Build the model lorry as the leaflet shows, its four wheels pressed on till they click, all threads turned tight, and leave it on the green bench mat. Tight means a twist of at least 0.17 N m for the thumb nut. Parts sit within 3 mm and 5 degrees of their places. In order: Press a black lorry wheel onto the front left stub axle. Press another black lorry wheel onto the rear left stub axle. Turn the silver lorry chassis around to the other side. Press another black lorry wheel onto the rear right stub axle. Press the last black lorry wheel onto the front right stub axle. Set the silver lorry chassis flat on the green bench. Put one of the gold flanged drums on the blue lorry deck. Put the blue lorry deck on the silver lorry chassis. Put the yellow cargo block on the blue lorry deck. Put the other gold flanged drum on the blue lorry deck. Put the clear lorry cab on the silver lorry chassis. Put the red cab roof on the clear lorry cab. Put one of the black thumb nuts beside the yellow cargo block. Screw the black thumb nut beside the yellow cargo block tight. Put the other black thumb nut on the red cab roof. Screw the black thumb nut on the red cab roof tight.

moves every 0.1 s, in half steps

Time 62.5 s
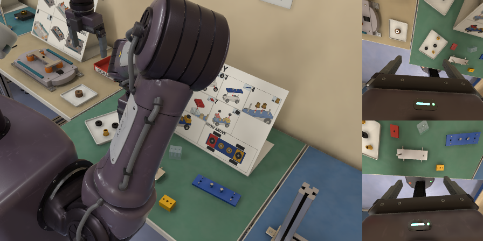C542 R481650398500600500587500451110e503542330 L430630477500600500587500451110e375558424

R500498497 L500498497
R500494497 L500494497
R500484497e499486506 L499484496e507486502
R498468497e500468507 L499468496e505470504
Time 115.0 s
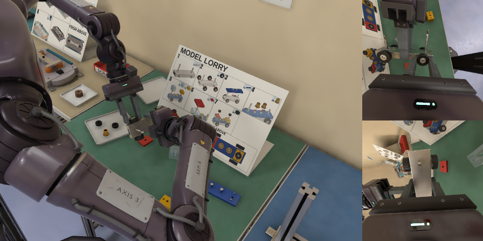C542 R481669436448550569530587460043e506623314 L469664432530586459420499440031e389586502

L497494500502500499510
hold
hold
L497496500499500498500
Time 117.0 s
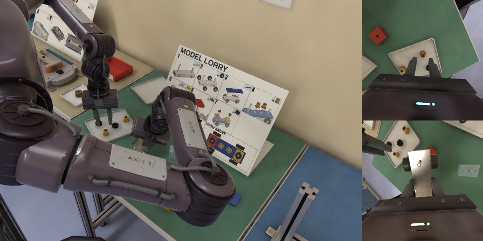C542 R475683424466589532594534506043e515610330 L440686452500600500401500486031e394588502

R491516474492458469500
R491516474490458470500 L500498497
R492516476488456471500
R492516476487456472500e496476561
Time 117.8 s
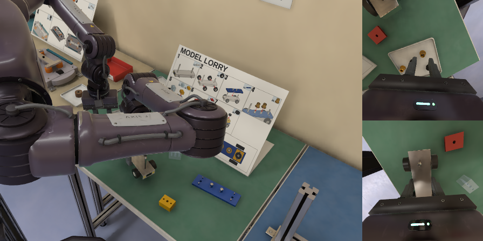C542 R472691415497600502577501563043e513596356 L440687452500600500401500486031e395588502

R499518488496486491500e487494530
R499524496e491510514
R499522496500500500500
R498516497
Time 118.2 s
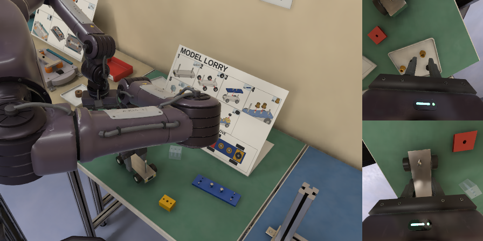C542 R472696414501600499573500568043e511597360 L440687452500600500401500486031e395588501

R498508497
hold
hold
R499496498500500500500
hold
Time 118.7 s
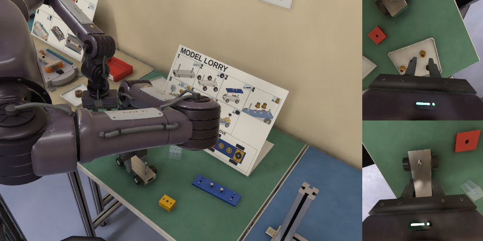C542 R472698414500600500573500568043e511598360 L440687452500600500401500486031e395588501

hold
hold
R499498496500500500510 L499510496
R499500496 L499524496
L499534496
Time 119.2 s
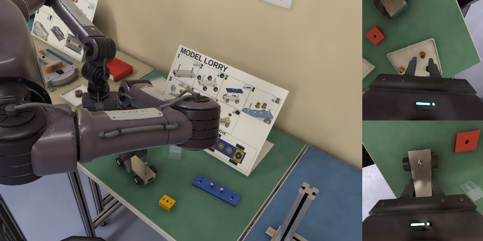C542 R472698414500600500573500568043e511598360 L440689451500600500401500486031e396589501

R500500497499500498500 L499536496
L500532497
R499496498 L499524498500500500469
R498484497 L499512498
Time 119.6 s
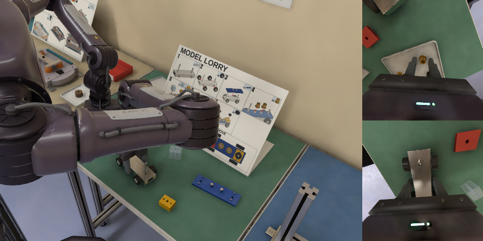C542 R472698414501600499573500568053e511598360 L440697451500600500401500486031e398593501

R501468494
R515454486500498500500 L499498496
R534448475500494500505e520454467
R560462460500490500500e526450445
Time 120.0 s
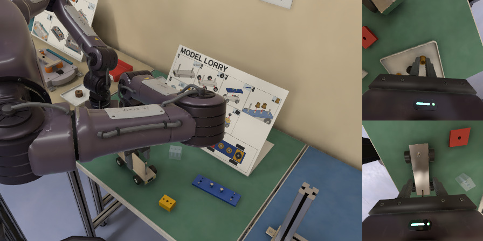C542 R476689411501600499572500570053e514591356 L440697451500600500401500486015e398593501

R582480449501488502500e526460425
R593490447501486502500e521472419
R596494455500486500500
R600498467500486500500 L499492498
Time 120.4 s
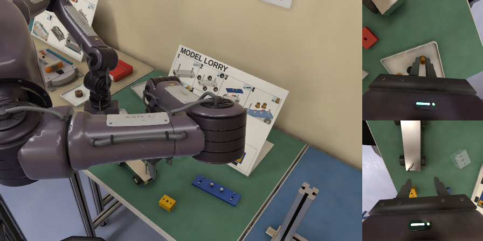C542 R496686401500600500564500577058e519584339 L440697451500600500401500486015e397593501

R603500477500486500500 L497484500
R604502482500488500500 L500480500
R602504486500488500500 L499482498
R598504487500488500500 L499488498
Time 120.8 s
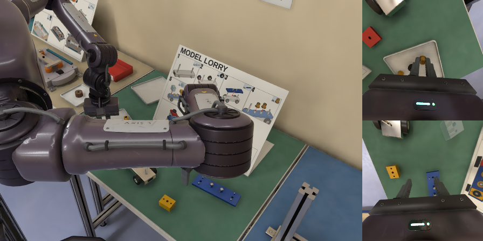C542 R519687397500600500556501583058e519583332 L440693451500600500401500486015e396592501

R589504488502490499500e499492506
R568502491502492499500
R545500494
R522500496499498498500 L496500498
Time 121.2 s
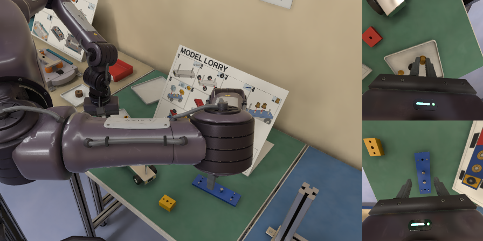C542 R535687395499600500551500586058e519581332 L441693451500600500401500486015e397591501

hold
hold
hold
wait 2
R496500498
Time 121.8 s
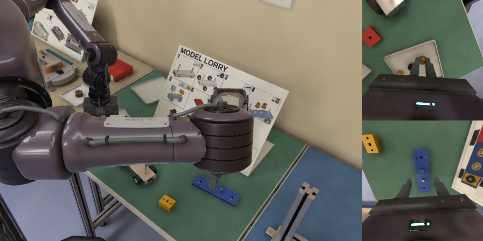C542 R536687395500600499550500586058e519581333 L440693451500600500401500486015e396591501

hold
hold
hold
R499512498
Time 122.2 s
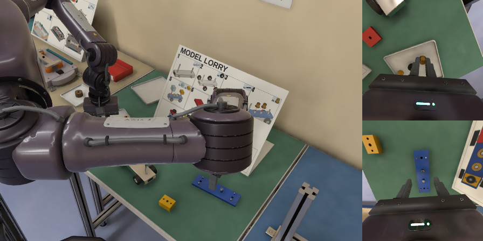C542 R536688396500600500551500586058e519581333 L440693451500600500401500486015e396591501

R499528498
R499540498
R499544498
R499540498
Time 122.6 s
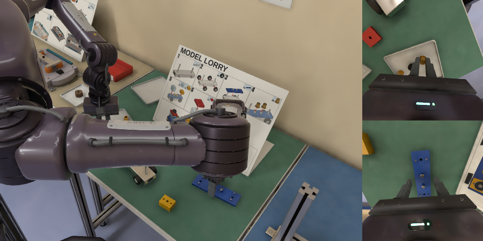C542 R536697396500600499551501586058e519586335 L440693451500600500401500486015e396591501

R499530498502500499460
R499516498502500499460
R498504497500502500460
hold
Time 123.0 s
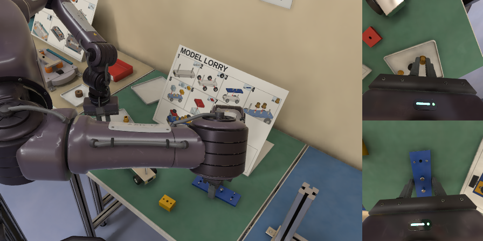C542 R536700396500600500551500586043e519589336 L440693451500600500401500486015e396591501

R499498498500498500460
R499498498500498500490
R499498498500500500490
R499498498500500500490
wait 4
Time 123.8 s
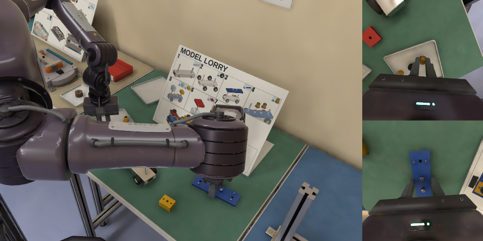C542 R536700396500600500550500586043e519589336 L440693451500600500401500486015e396591501

R499480498
R491464502
R466456515500506500500
R440454530500510500500
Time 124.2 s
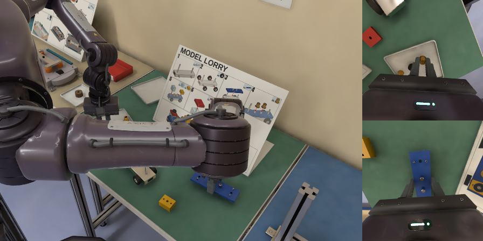C542 R533694397500600500552500585043e519586335 L440693451500600500401500486015e396591501

R421458542500512500500e498484524 Le501500502
R410466547500514500500e496490538
R409468549500514500500e494498542
R409468549501514502500e494500545
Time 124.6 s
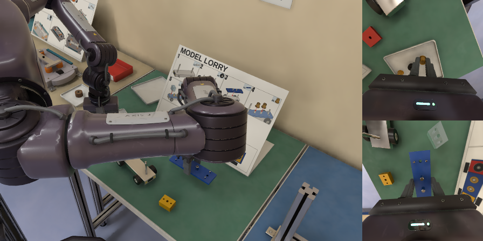C542 R514686408501600500561500580043e518584341 L440693451500600500401500486015e396591501

R409470546501514502500e490498550
R409468546500512500500
R411470545500512500500
R417472543500514500500e477478565 Le503502500
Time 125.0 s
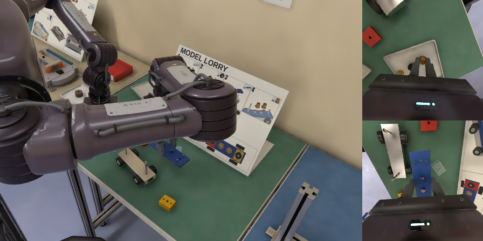C542 R494680418500600500568500573043e515583353 L440693451500600500401500486015e397591501

R431476535500512500500e475454559
R448480524500508500500e478466544
R473488510e488488521
R493494500
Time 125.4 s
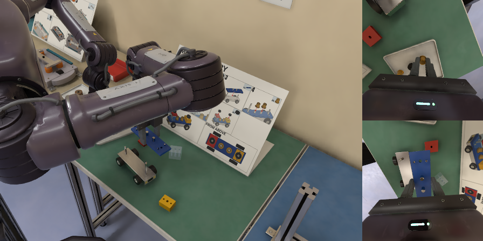C542 R483676424501600500573500568043e511577363 L440693451500600500401500486015e397591501

hold
R500498497
hold
hold
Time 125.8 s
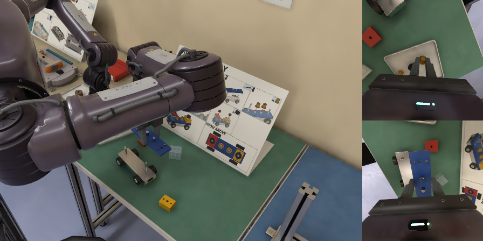C542 R483676424500600500573500568043e511577363 L440693451500600500401500486015e397591501

hold
hold
hold
hold
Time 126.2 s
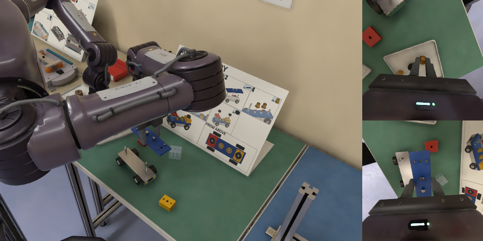C542 R483676424500600500573500568043e511577363 L440693451500600500401500486015e397591501

hold
hold
R500498497
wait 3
R488498487
R474500475
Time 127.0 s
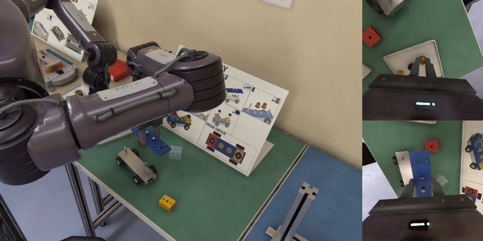C542 R482676423500600500573500568043e511577362 L440693451500600500401500486015e397591501

R462500463
R458500457
R461502462
R471502472
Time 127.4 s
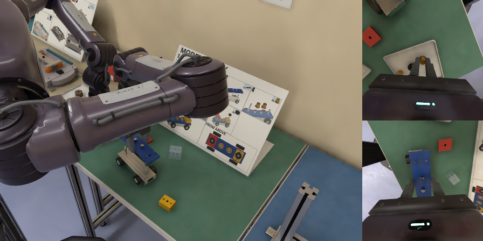C542 R474676416501600500573499568043e512578360 L440693451500600500401500486015e397591501

R484504485
R494508492
R499508496
R500506497
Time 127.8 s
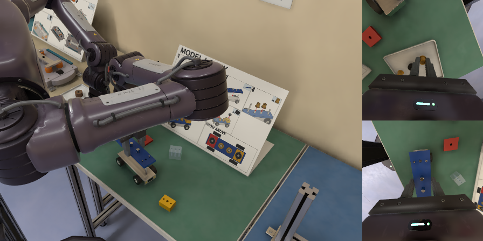C542 R472678414500600500573500568043e512580360 L440693451500600500401500486015e397591501

R499506498
R498506497
R498508497
R499510498
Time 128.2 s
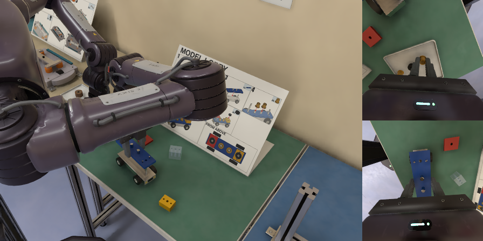C542 R472680414501600499573500568043e512580361 L440693451500600500401500486015e397591501

hold
L500498497
hold
hold
R498500497
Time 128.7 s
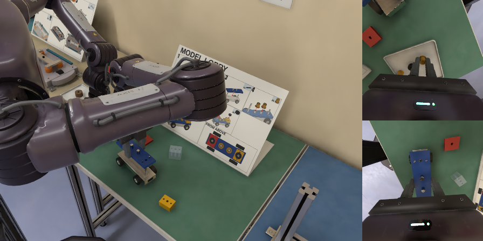C542 R472680414501600499573500568043e512581361 L440693451500600500401500486015e397591501

R498496497
R498486497e500486497
R499476498
R499470498
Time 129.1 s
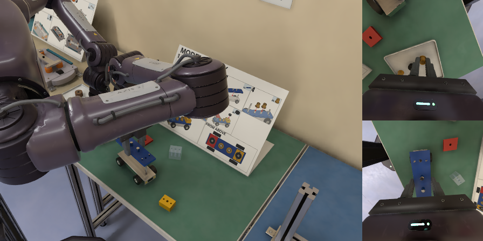C542 R472677414500600500573500568043e512578360 L440693451500600500401500486015e397591501

R498472497
R499482496
hold
hold
hold
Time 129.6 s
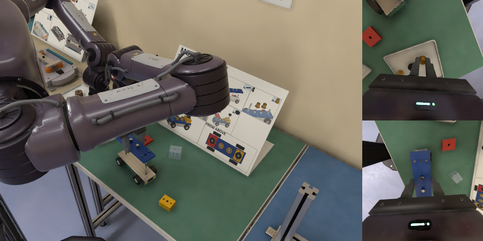C542 R472674414500600500573500568043e512576360 L440693451500600500401500486015e397591501

R499506498502500503500
R499514498506500505500
R499516498508500507500
R499514496508500507500
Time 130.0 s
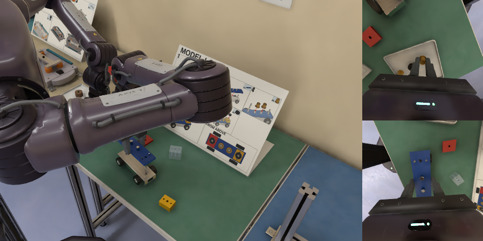C542 R472677414497600503573500568043e514579357 L440693451500600500401500486015e397591501

R499508496505500504500
R499502498
hold
hold
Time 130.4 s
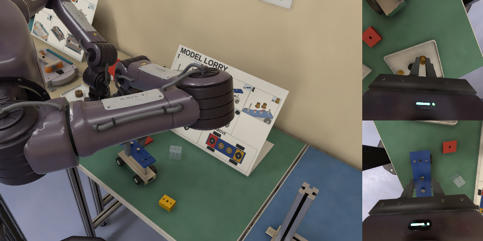C542 R472678414495600505573500568043e514580355 L440693451500600500401500486015e397591501

hold
R499498496
hold
R499500496
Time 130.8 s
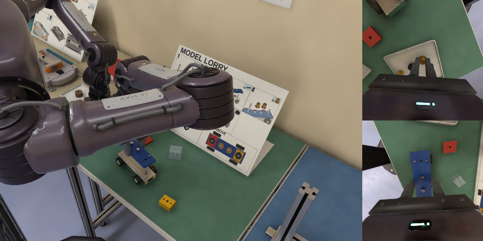C542 R472678414495600505573500568043e515580355 L440693451500600500401500486015e397591501

hold
R499502498
R499502498
R498502497
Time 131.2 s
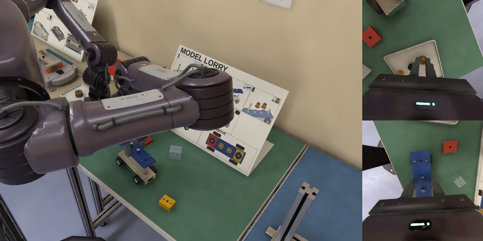C542 R472679414495600505573500568043e514580355 L440693451500600500401500486015e397591501

R498502497
R499502496
R500502497
R500504497
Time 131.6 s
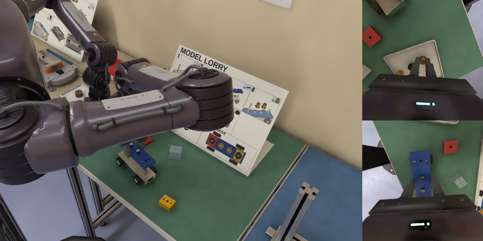C542 R472680414495600505573500568043e514581355 L440693451500600500401500486015e397591501

hold
R500500497
hold
hold
R498506497
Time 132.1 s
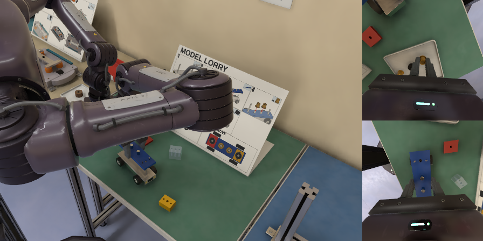C542 R472680414495600505573500568043e514581355 L440693451500600500401500486015e397591501

R499512496
R500514497
R500514497501500502500
R500512497
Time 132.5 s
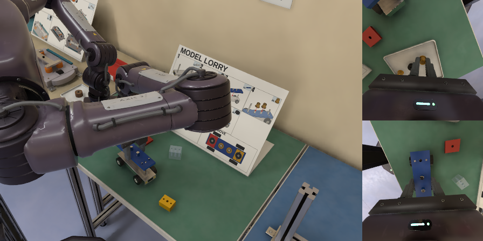C542 R472683414496600505573500568043e514583356 L440693451500600500401500486015e397591501

R500510497
R499510498
R499512498
R500514497
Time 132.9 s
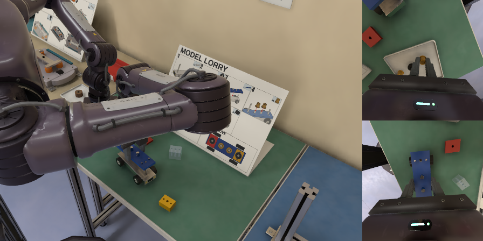C542 R472683414495600505573500568043e514583356 L440693451500600500401500486015e397591501

R500516497
R499518496
R499520496
hold
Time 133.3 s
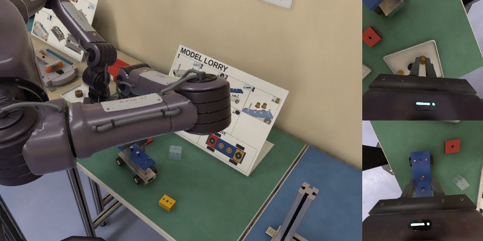C542 R472683414495600506573500568043e514583356 L440693451500600500401500486015e397591501

R499522496
hold
hold
R499500496503500500500
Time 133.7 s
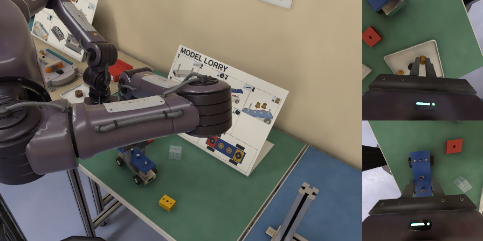C542 R472686414494600506573500569043e514585355 L440693451500600500401500486015e397591501

R499502496505500504500
R500504497506500505500
R500504497508500507500
R499504496506500505500
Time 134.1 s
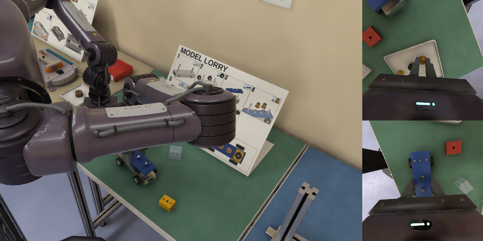C542 R472687414489599512573500569043e516586351 L440693451500600500401500486015e397591501

R499502496505500504500
R500502497502500503500
R499500498
hold
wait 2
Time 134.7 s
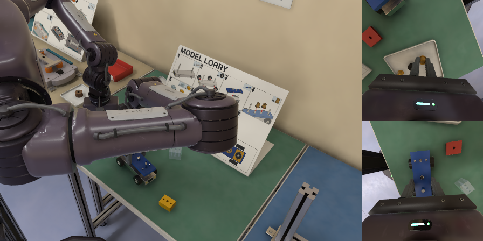C542 R472687414488598513573500568043e517587348 L440693451500600500401500486015e397591501

R499500498
R499502498
R499504496
R499506496
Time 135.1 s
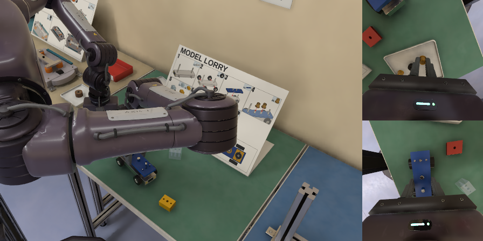C542 R472688414488598513573500568043e517588348 L440693451500600500401500486015e397591501

R499508498
R499510498
R500510497
R500510497
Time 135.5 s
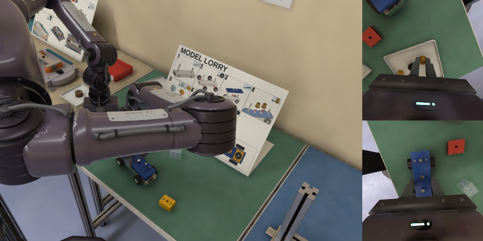C542 R472691414488598513573500568043e516589349 L440693451500600500401500486015e397591501

R499510498e499498506
R498508497e498500507
R499506498
R499504498
